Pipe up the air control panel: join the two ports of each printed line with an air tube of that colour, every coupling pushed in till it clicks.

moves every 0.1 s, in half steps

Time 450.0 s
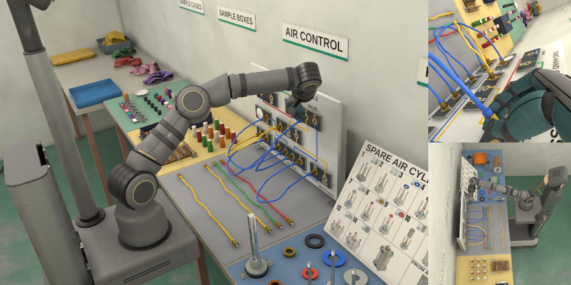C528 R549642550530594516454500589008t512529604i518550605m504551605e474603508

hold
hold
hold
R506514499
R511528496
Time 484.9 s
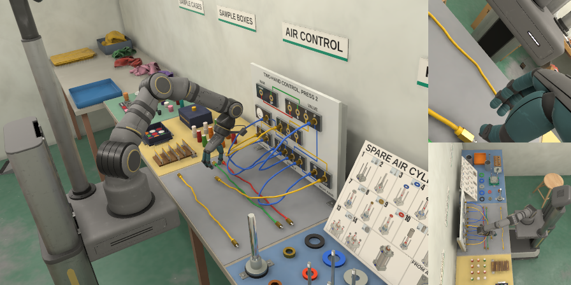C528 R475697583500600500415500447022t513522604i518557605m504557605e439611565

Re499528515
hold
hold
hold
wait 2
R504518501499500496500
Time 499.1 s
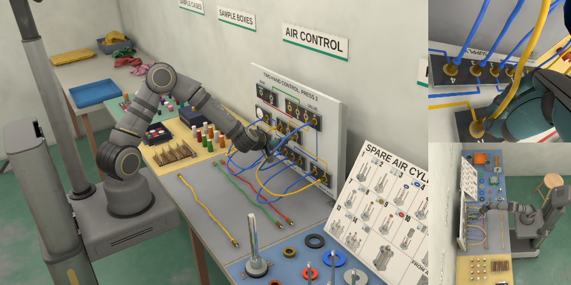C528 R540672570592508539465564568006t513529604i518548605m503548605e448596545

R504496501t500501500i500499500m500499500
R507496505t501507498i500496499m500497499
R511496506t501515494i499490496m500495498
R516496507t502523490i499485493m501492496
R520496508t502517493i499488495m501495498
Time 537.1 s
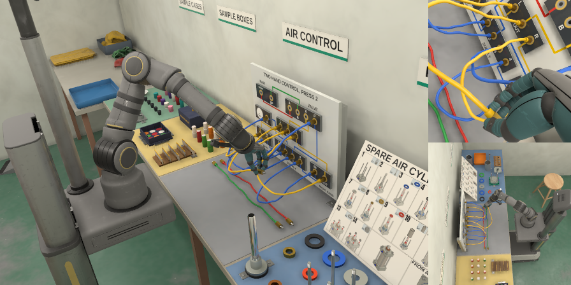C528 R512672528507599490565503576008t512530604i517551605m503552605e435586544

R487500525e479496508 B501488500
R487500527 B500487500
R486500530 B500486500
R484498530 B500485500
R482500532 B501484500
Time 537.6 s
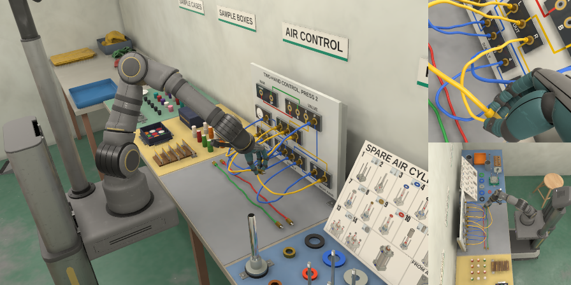C528 R512672528507599490565503576008t512530604i517551605m503552605e434584539

R483500534 B500484500
R481500537 B500483500
R481500537 B500483500
R480500539 B501482500
R482500539 B501482500
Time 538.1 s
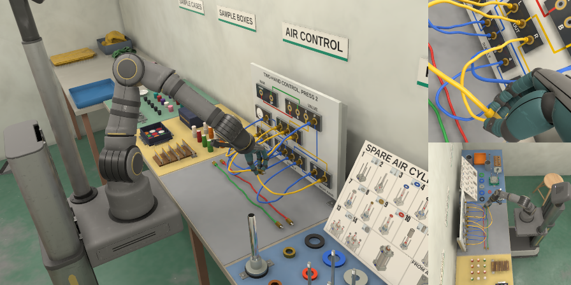C528 R512672528507599490565503576008t512530604i517551605m503552605e432582531

R480500539 B500481500
R480500539 B500481500
R478500539 B500481500
R480500539 B501481500
R480500541 B501481500
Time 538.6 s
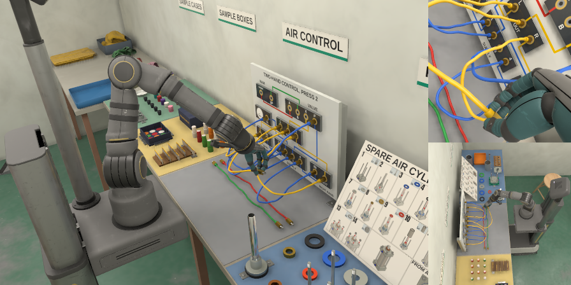C528 R512672528507599490565503576008t512530604i517551605m503552605e431581522

R482498539 B501482500
R482498539 B500482500
R482498539 B500483500
R481500537 B500483500
R483500534 B500484499
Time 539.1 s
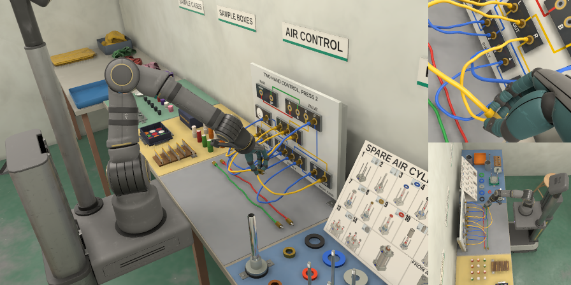C528 R512672528507599490565503576008t512530604i517551605m503552605e430581515

R483500534 B500484499
R484500532 B500485500
R484500532 B501485501
R486500530 B501486500
R487500525 B500488500
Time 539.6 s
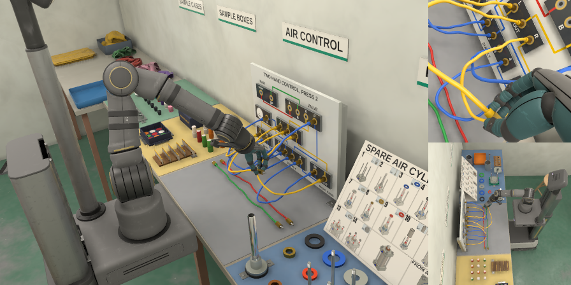C528 R512672528507599490565503576008t512530604i517551605m503552605e429581511

R488500523 B500489500
R488500521 B500490500
R490500521 B500491500
R493500516 B500492500
R493498516 B500493500
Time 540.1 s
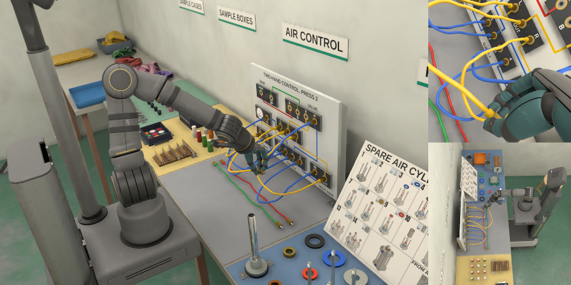C528 R512672528507599490565503576008t512530604i517551605m503552605e429582508

R494498511 B500495500
R498498509 B500496500
R497500507
hold
hold
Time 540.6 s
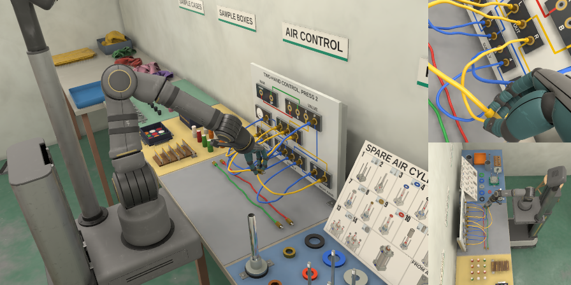C528 R512672528507599490565503576008t512530604i517551605m503552605e428582507

hold
hold
R508486509500490498500
R516472519499478496500
R527454531500464492500
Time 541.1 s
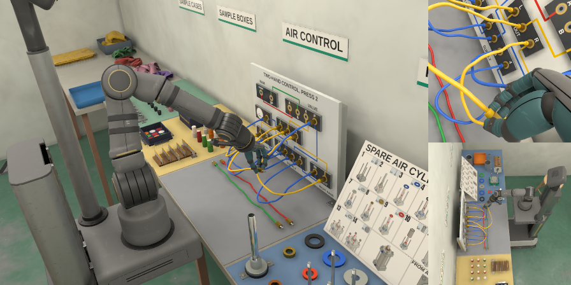C528 R512671529507599490564503577008t512530604i517551605m503552605e429582507

R535440542500452490500
R540432547500446490500
R543426550499442488500
R544426552499440488500
R544424552499440488500
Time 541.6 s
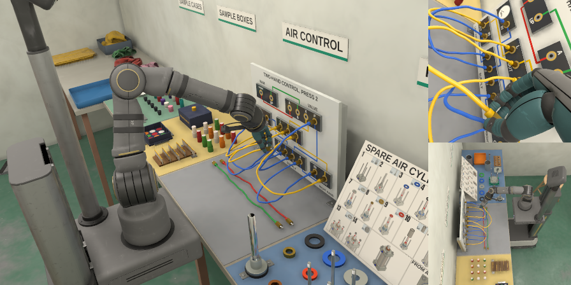C528 R521657539518598495530500595008t512530604i517551605m503552605e435582505

R544426552499440488500
R546428552499440488500
R550436551499440488500
R556446552500440490500
R568464551500442492500
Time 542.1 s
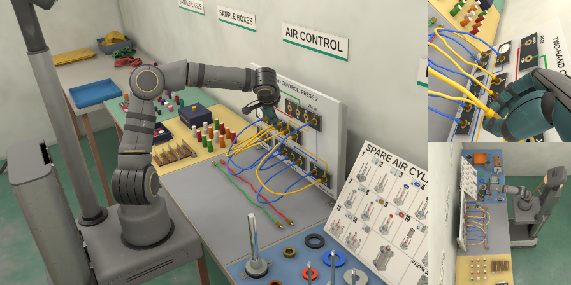C528 R530643551527596503488500599008t512530604i517551605m503552605e447587511

R576482549503444493500
R576500541503450495500
R568510531504460497500
R545510519504474497500
hold
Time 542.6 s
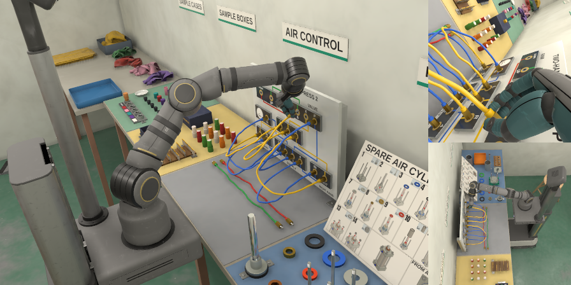C528 R544642559527595513456500590008t512530604i517551605m503552605e469601514

R507500503
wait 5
R500498498
hold
hold
hold
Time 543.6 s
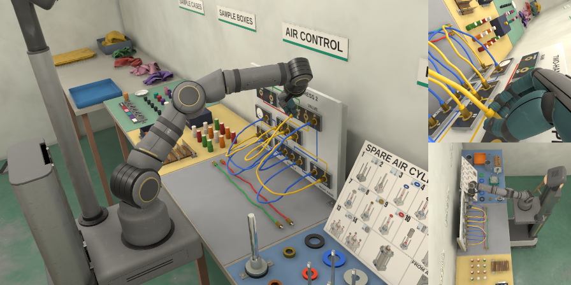C528 R544642560528595514454500589008t512530604i517551605m503552605e470602514

R505512495500496500500
R511526492498492500500
R516538490498490500500
R521540492498490500500
R524528499
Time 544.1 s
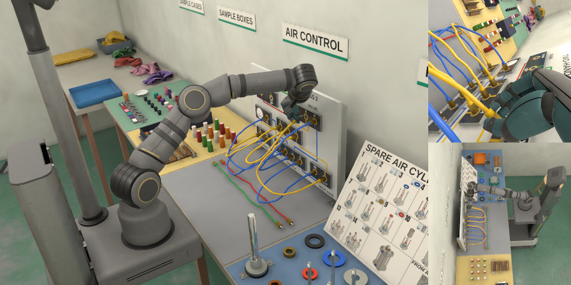C528 R547648559527595515450501586008t512530604i517551605m503552605e473605514

R526514505
R520504508
hold
hold
hold
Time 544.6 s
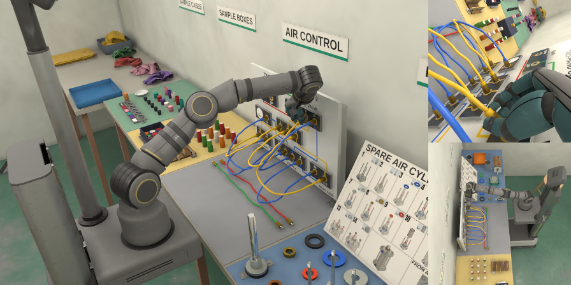C528 R550649560526595515449501586008t513531604i518551605m503552605e478610512

hold
R502496500t501516494i499488496
Rt501514495i500490496m500497498
R502492498t501512496i500491497m500497499
R504490497t501511496
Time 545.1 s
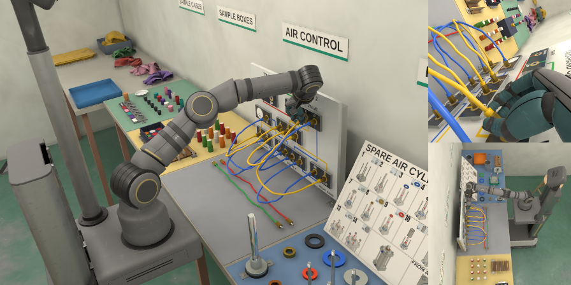C528 R550649559526595515449501586008t513530604i518551605m503552605e478610512

R502486498t500510497i499492498m500498500
R502486498t500509497i499493498
R502486498
R502488498
Rt500508498i499493498
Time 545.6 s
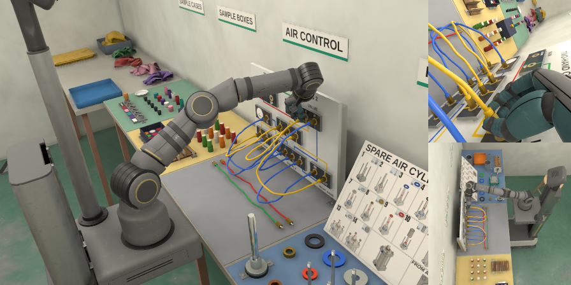C528 R550647559526595515449501586009t513530604i518551606m503553606e478609512

R502494500502500500500
hold
hold
hold
R504498499500502500500t501516494i499488496m501495498
R504496499500506500500t503526487i498481491m501492496
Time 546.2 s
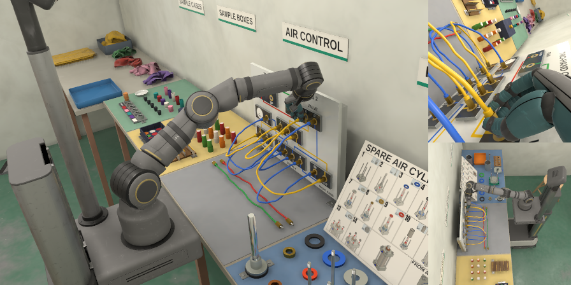C528 R550646559526595516449500586008t513531604i519551606m503552605e478609511

R506496501500508500500t504531483i498477489m501490495
R508496500500508500500
R512498499t505530483i500476489m500490496
R513500501
R511500502t504530483
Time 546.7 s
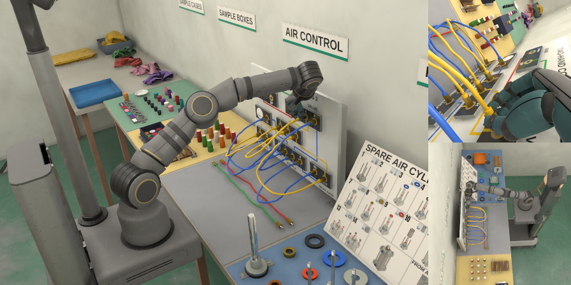C528 R550646560526595515452500588005t514533604i519551606m504551604e478610511

R511500502
R511500502
hold
R511502502
hold
